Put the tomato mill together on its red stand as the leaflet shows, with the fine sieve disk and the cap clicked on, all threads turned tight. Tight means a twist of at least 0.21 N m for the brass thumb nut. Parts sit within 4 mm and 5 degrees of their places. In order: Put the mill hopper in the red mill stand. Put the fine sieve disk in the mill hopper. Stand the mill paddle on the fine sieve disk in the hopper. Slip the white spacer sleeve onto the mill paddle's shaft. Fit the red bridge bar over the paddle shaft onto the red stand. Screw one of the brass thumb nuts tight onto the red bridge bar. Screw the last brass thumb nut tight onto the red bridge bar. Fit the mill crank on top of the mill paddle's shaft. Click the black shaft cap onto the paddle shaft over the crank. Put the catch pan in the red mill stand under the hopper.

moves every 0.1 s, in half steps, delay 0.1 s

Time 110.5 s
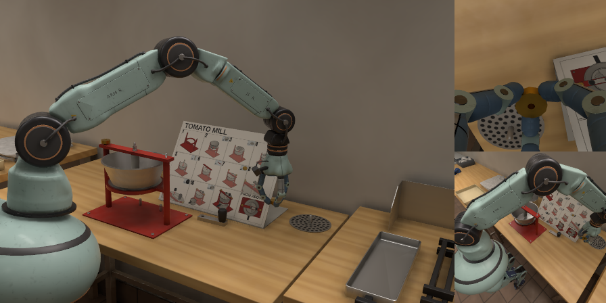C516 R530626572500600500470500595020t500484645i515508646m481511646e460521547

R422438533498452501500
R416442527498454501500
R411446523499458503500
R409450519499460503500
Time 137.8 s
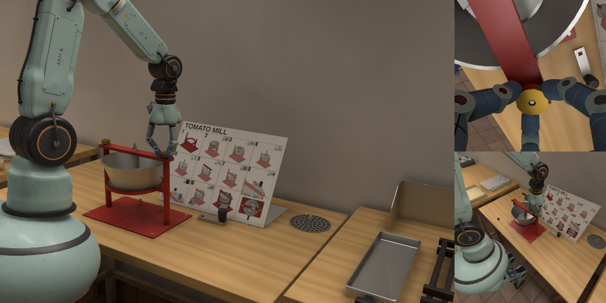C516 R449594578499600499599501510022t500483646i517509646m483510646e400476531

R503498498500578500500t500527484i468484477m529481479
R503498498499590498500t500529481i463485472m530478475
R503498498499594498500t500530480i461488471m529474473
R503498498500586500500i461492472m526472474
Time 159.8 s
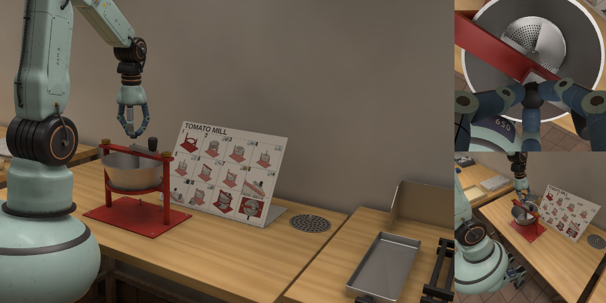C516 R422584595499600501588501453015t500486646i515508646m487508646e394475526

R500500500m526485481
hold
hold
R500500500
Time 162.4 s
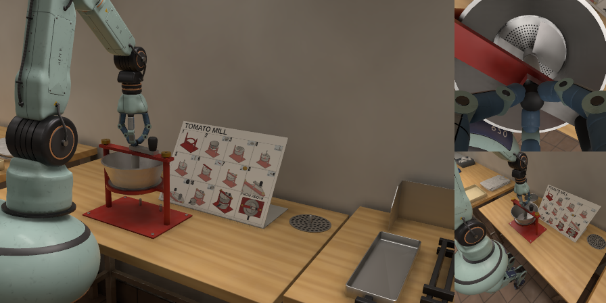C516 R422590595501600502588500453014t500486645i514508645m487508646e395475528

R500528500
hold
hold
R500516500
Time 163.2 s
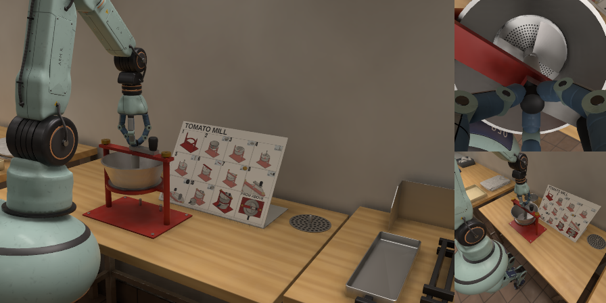C516 R422590595500600501588500453014t500487645i514507645m487509645e395475529

R500492500
R499492498t500525485i468482475m532480474
Rt500527483i465480471m534479470
R500496500t500527482
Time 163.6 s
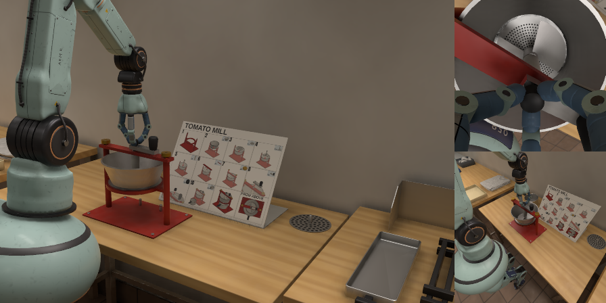C516 R422589594500600501588500453014t500487645i515508645m487508645e395475528

hold
Rt500522487i472484480m528484479
Rt500508497i490494495m510494495
R500498500t500499500i501500500m499500500
R500502500t500497500i502501500m497501500
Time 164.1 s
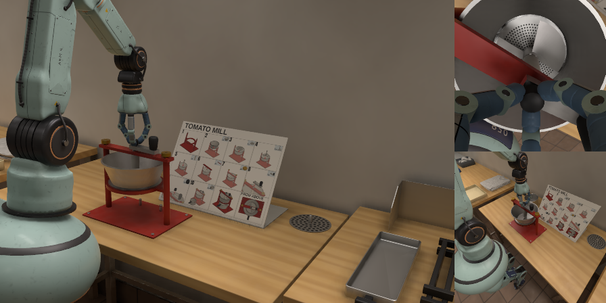C516 R422589595500600501588500453015t500486645i515508646m487509646e395475528

Rt500496499i503502499m496502499
R499498498t500492500i506504500m493504500
R499492498t500492500i506504500
R500478500t500494501i503503501m496502501
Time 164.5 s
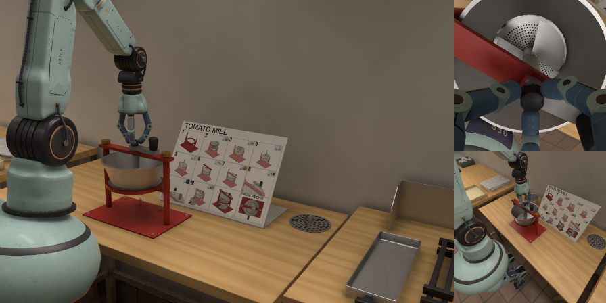C516 R422589594500600501588500453025t500480645i519510646m482511646e395475528

R497466502503498501500
R478466513512494497500
R457476530522488494500
R443494553527482491500
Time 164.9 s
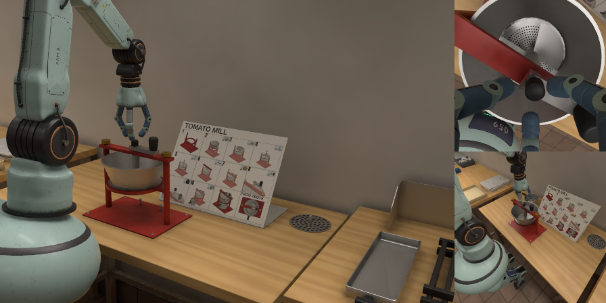C516 R421584596501600505589501455035t500475646i522513647m478513647e393474523

R439508574530480491500
R445510591524480493500
R455508599518480494500
R463508606511482496500
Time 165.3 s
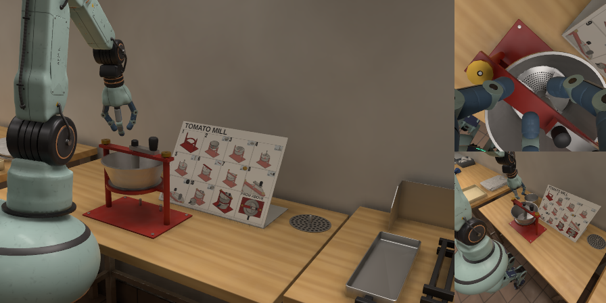C516 R409583611506597524595502468035t500474646i522513647m478513647e393474524

R470512606505486497500
R475522606499488494500
R477534605495488491500
R479548601491490489500
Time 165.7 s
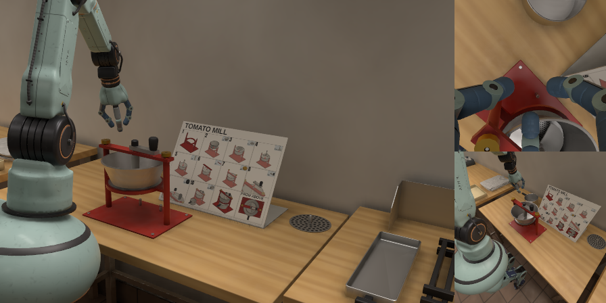C516 R402586634507596528598499479035t500474646i522513647m478513647e394479542

R483558596487494487500
R484564591485494486500
R485570588482494485500
R485572588481496484500
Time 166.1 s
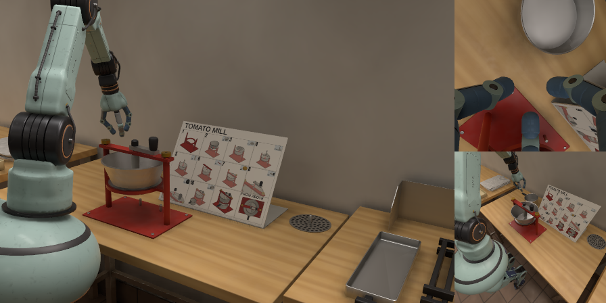C516 R398598654514597519598489486035t500474646i522513647m478513647e392492567

R485572588483496482500
R485570584483496482500
R488566577484496484500
R491550559488498488500
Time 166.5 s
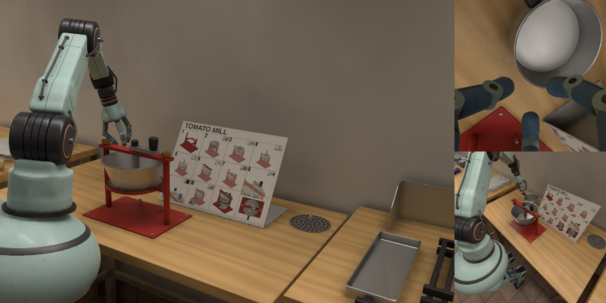C516 R395613672525597505597475492035t500474646i522513647m478513647e386516590

R495534538493498492500
R498516520
hold
R500500500500500500500
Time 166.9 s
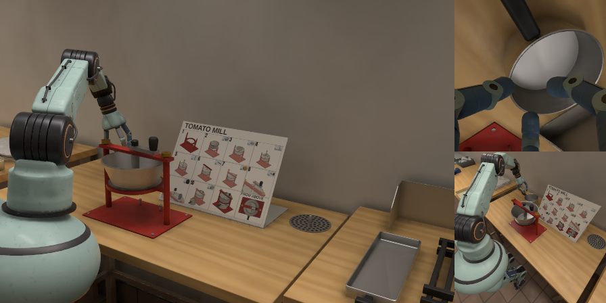C516 R394621682531595499595469495035t500474646i522513647m478513647e382534600

hold
R500500500
hold
hold
hold
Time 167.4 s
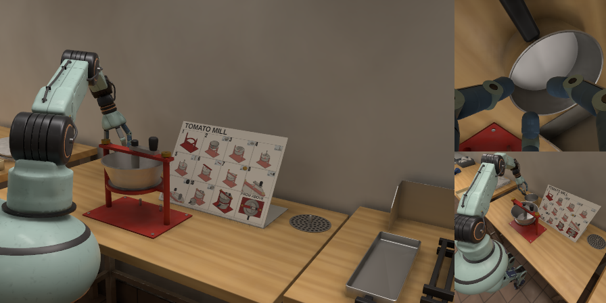C516 R394621682531595499595469495035t500474646i522513647m478513647e382534600

R501524502500502500500t500502500i496497499m503498499
R502550503500504500500t500510496i487492494m513492494
R502566503t500504499i495496498m505497498
R501568502500502500500t500510496i487493494m513492494
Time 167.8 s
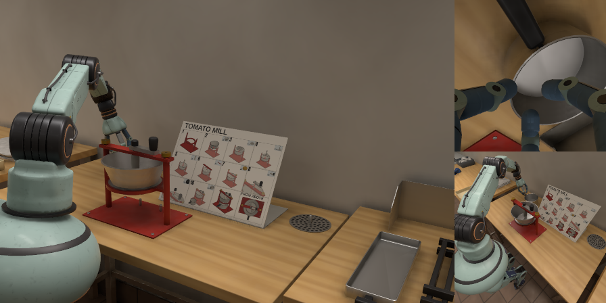C516 R394628682531595498595469494020t500480644i515509644m485509644e382538601

R500558500t500496502i506504503m494503503
R500544500
R500524500t500494503i509505504m491505504
R500508500
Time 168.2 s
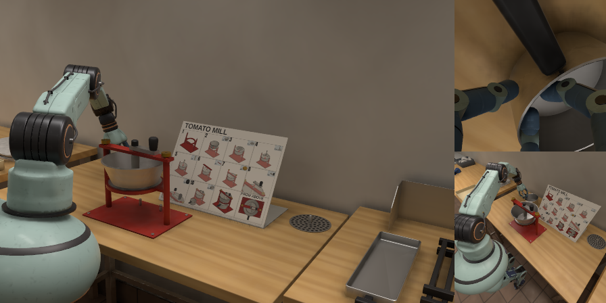C516 R394640682531595498595469493025t500478646i517510646m483510645e382546603

hold
Rm498501501
Rt500505500i496498500m503498501
hold
Rt500505500i496498500m505497500
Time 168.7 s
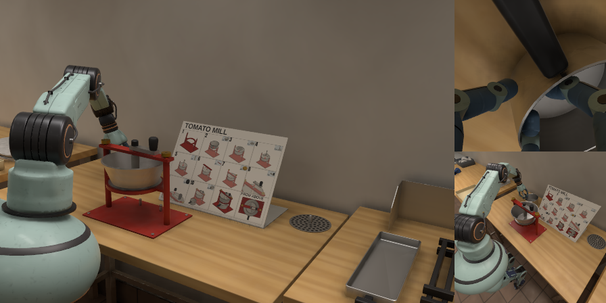C516 R394640682531595498595469493026t500480647i518511646m481511647e382546603

Rt500505500i496497500m505496499
Rt500505500i496497500m505496499
Rt500505500i496497500m505496500
Rt500505500i496498500m504497500
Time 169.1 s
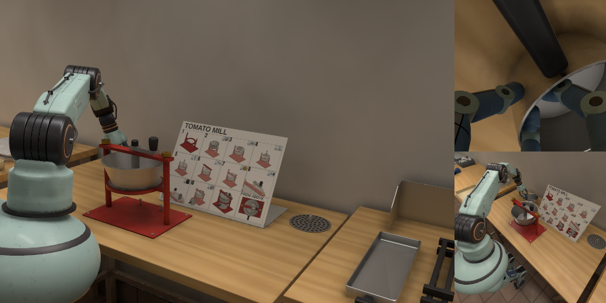C516 R394640682531595498595469493014t500485647i513508647m487508647e382546603

Rt500499500i496498500m504497500
Rt500499499i496498500m505496499
Ri495497500m505496499
Ri495497500m505496500
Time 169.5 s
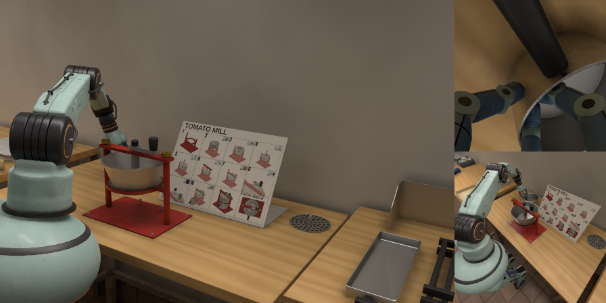C516 R394640682531595498595469493008t500485647i509505647m492506647e382546603

Ri495497500
Rt500506497i492495495m507495495
Rt500516492i481489485m519488485
Rt500522487i473485476m526484476
Ri475487478m525486478
R500496500i475487479m525486479
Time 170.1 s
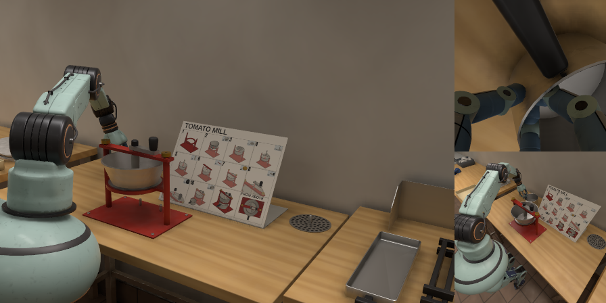C516 R394640682531595498595469493000t500488645i505501645m495502645e382546603

R500486500i475488480
R500470500t500522488i474487478m526486478
R500458500t500524485i471485474m529484474
R500450500t500527482i468484469m531482469
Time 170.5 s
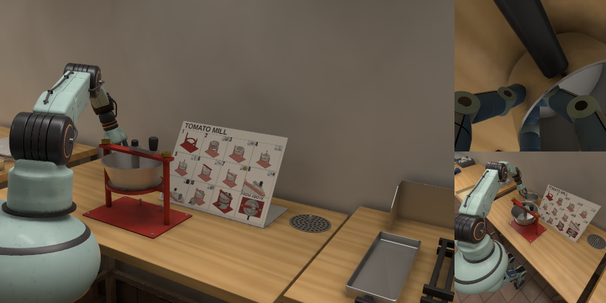C516 R394637682530595498595470493000t500488645i505501645m495503645e382544603

R498456501t500528481i467483467m533481467
R498468501
R499484498
hold
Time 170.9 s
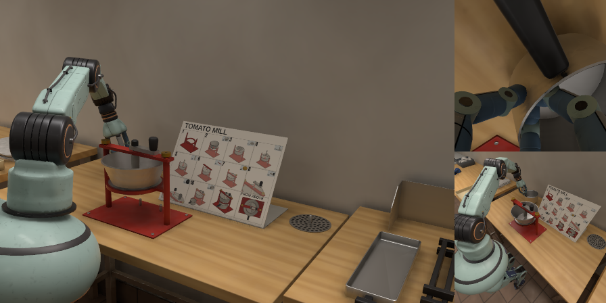C516 R394629682530595498595470493000t500489645i505502645m496503645e382540601

R500498500501502497500
hold
Rm533482467
B499500500
B495502500
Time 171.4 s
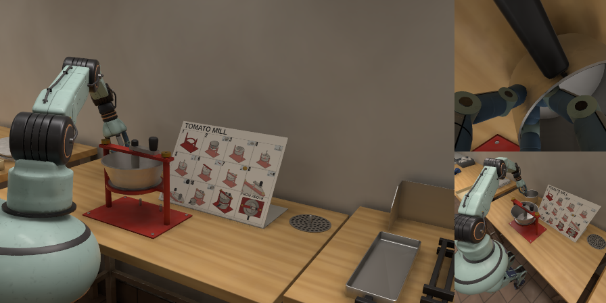C516 R394629682531595498595469492000t500489645i505502645m496503645e382540601

B486507500
B475513499
Ri467483468 B465518499
B458522499
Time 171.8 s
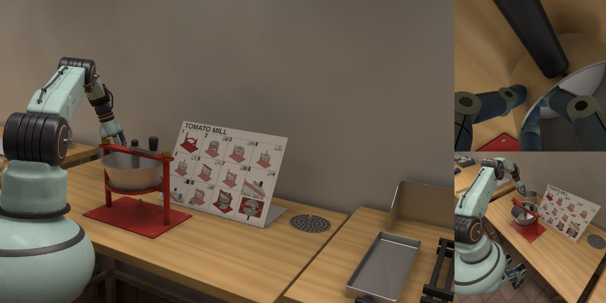C516 R389629679530595497595470492000t500489645i505502645m496503645e377540598

B451526499
B445529499
B442530499
Ri467484468m532482468 B441530499
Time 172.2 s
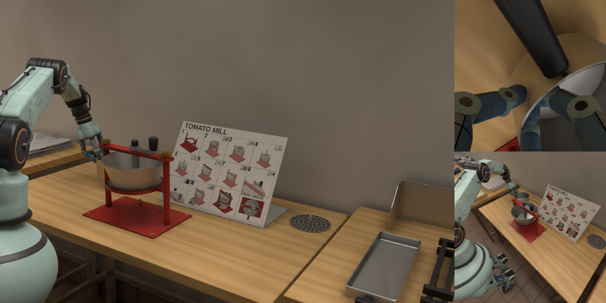C516 R370629667531595497595469492000t500489645i505502645m496503645e357540586

B442530499
B445529499
Rm533482468 B449527499
B455523499
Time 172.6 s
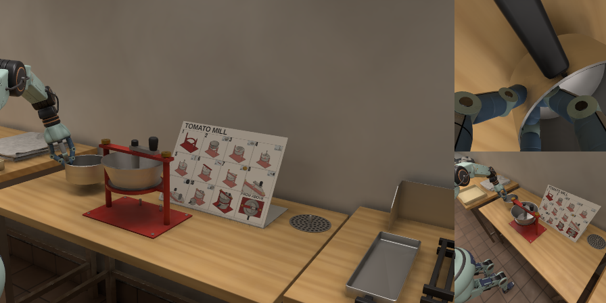C516 R346629651531595497595469492000t500489645i505502645m496503645e333540571

B462520499
Rt500527481 B471515499
B481510499
B491505500
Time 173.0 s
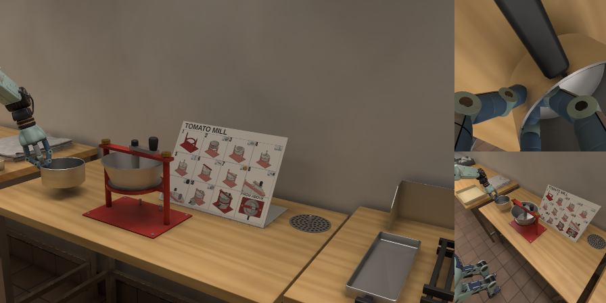C516 R330629641531595498595469491000t500489645i505502645m496503645e317540561

hold
hold
hold
hold
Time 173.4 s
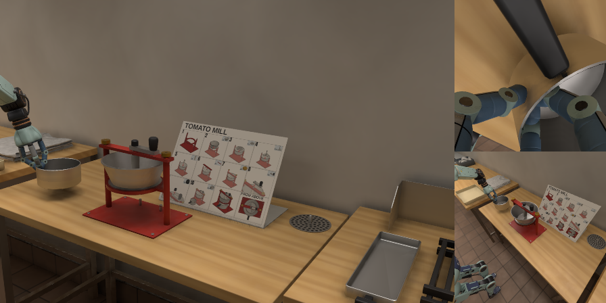C516 R328629640531595497595469491000t500489645i505502645m496503645e315540560

hold
Ri466484468
hold
hold
R503492486498492501500
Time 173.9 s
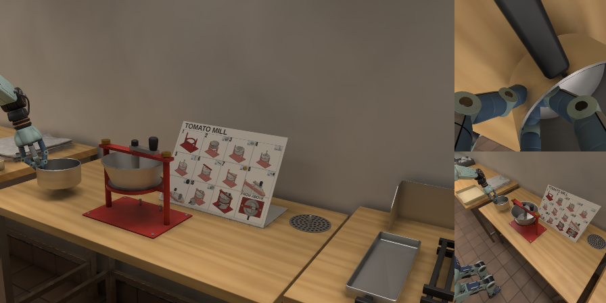C516 R328629640531595497595469491000t500489645i505502645m496503645e315540560

R508486471498482504500
R513480457497474507500
R519480446498470508500
R522480437496466509500
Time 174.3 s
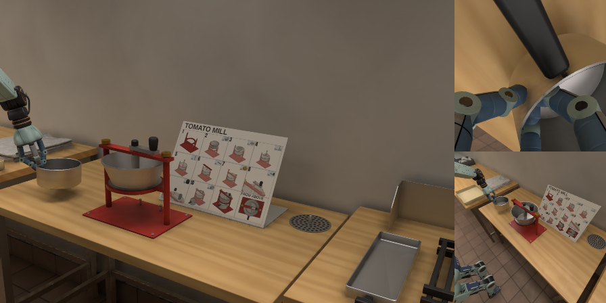C516 R330627634527596500596473506000t500489645i505502645m496503645e318530556

R527480429496464509500
R534482421498464508500
R539484415498464508500i466485468
R548490410498466508500
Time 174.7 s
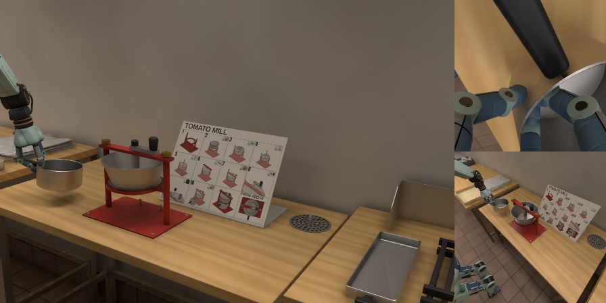C516 R336623618519598505593481532000t500489645i505502645m496503645e324512546

R555494406499468505500
R556498404499472503500t500527481m533482468
R556500404499472503500
R556500404499472503500
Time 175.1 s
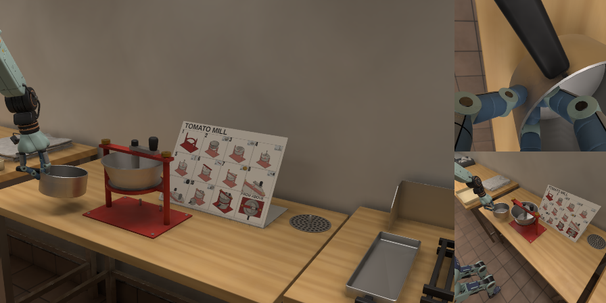C516 R347623598512599508584485553000t500489645i505502645m496503645e331499533

R558500403499472503500
R558500403500474504500
R558502403500474504500m533483468
R558502403501472502500
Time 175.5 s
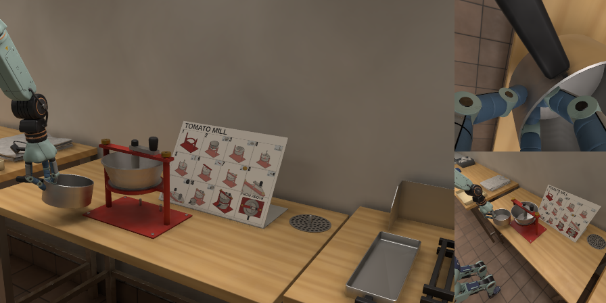C516 R360623577506599511572488569000t500489645i505502645m496503645e338491521

R559502405501472502500
R559500405503472501500
R560502407503470501500
R567506414504466500500
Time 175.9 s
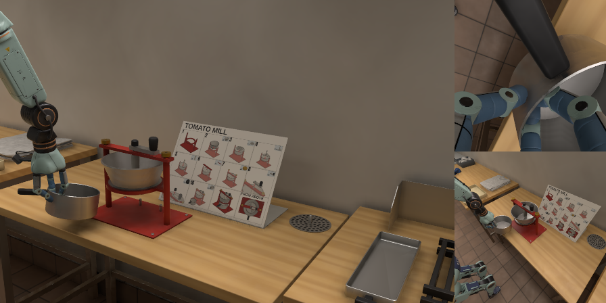C516 R372624556502599514557488581000t500489645i505502645m496503645e344487512

R573510425506464499500
R577514450510464496500
R575520477512462493500
R575526508513462490500
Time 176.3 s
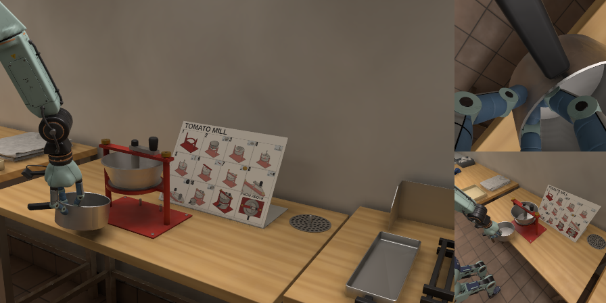C516 R388627542498598519534483592000t500489645i505502645m496503645e353488506

R573528531513466487500
R569524547512472488500
R561516554509478492500
R552510558507486493500
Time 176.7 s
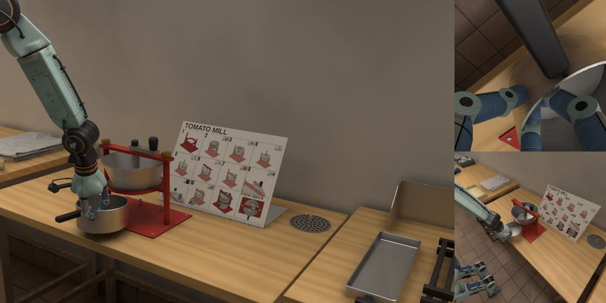C516 R403633549500596527510474596000t500489645i505502645m496503645e364496510

R542506557
R530500549503498498500
R523498538
R513498520
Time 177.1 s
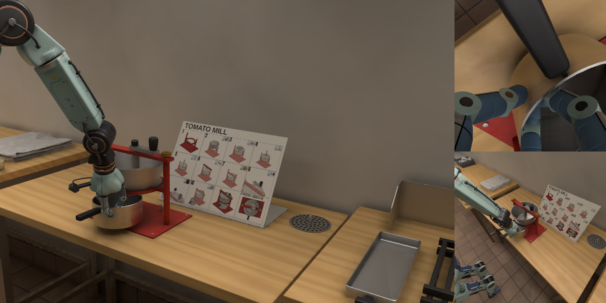C516 R412635561501596529505471596000t500489645i505502645m496503645e369502515

hold
Ri466485468
hold
R500496500503500501500
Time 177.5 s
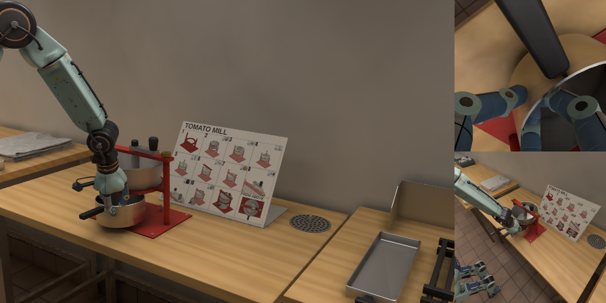C516 R413635562501596529505471596000t500489645i505502645m496503645e370504516

hold
hold
R503506501504500502500
R507516500506498506500
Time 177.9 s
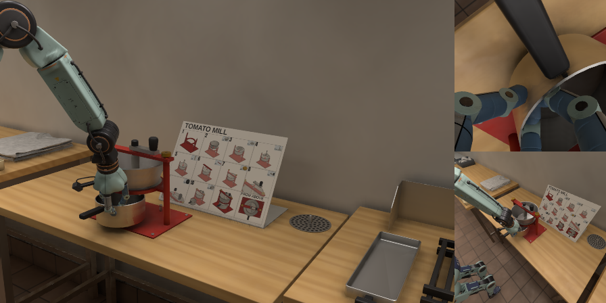C516 R413635562500596530505470595000t500489645i505502645m496503645e370503516

R506518499
R503512498504500502500
R500504500
Rm533483468
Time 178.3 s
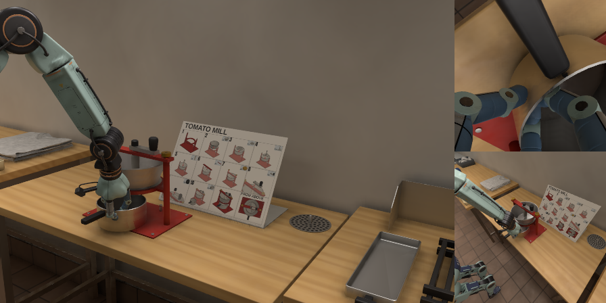C516 R414639562498595532506468595000t500490645i505502645m496503645e373507516

R500500500
hold
R500502500500500500500t500521487i473487478m527486478
Rt500507496i489496494m510495494
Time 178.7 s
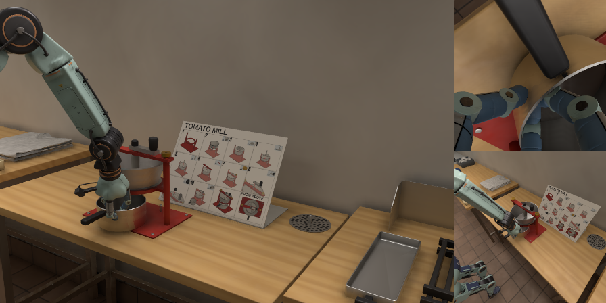C516 R414639562498595532506468595000t500490644i505502645m496504645e373507516

R500500500t500499500i501500500m499500500
Rt500497500i502501500m497501500
Rt500495500i503502499m496502499
Rt500482500i517510499m481509499
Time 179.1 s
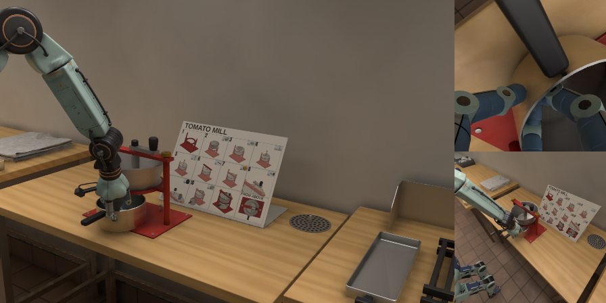C516 R414639562498595532506469595004t500487645i508504646m494506646e373507516

Rt500481501i520512499m478510499
Rt500490502i519511500m477510500
Rt500500501i507504501m483506500
Ri502501501
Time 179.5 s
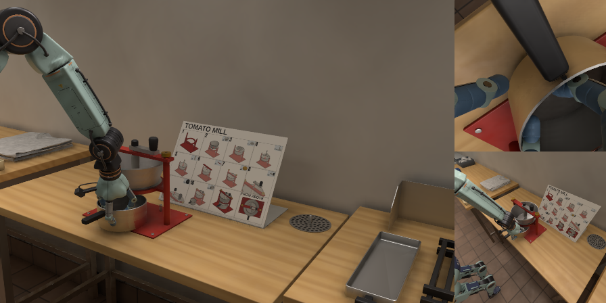C516 R414639562498595532506468595045t500470646i526516645m474516645e373507516

Ri499499501
Rm498499501
Ri499498500m500498501
Ri499498500m502497501
Ri499498500m504496501
